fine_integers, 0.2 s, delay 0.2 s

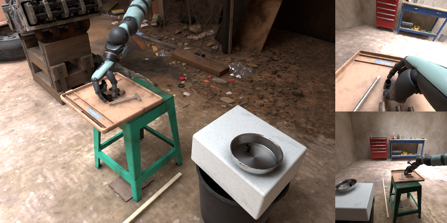R 296 160 420, 6 41 -91, 98 -20 -3, 16, tips 15 25 125, 22 68 126, 5 44 74, -11 40 66, -27 38 59. Base. Camera 741 945 996, -56 -58 -59, -72 70 0
29575,15968,42035,-21850,-17744,-4483,1552,1545,2509,12455,2231,6771,12586,500,4351,7402,-1128,3977,6591,-2707,3773,5926,0,0,0

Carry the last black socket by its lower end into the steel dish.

29568,15969,41981,-21851,-17751,-4488,475,1458,3228,12470,2104,5889,12594,500,4355,7343,-1141,3976,6602,-2724,3775,5909,8,-21,3
